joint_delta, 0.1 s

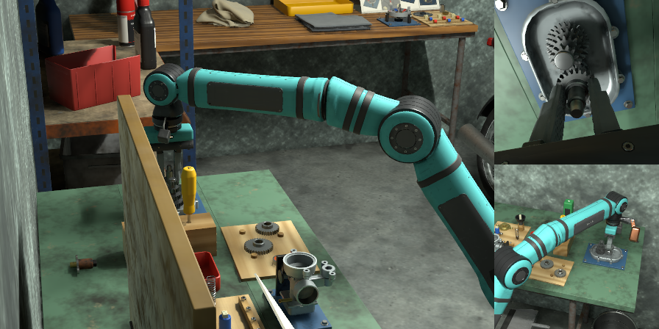R joints 30 31 60 0 89 59, 836 -446 941, 0 0 -100, 100 1 0, 25. Base. Camera 1032 1326 1730, -19 -90 -39, -98 21 0

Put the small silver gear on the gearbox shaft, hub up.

R500499516500484500475 B500500500
